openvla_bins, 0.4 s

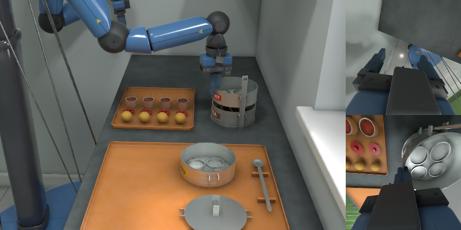R 137 -82 1403, 0 89 45, 98 -9 19, 4. L -216 -387 1844, 13 83 55, 14 53 -84, 94. Base. Camera 1494, 0 -89 -45

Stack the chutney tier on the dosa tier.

127 140 134 128 129 130 43 128 128 128 128 128 128 255 128 128 128
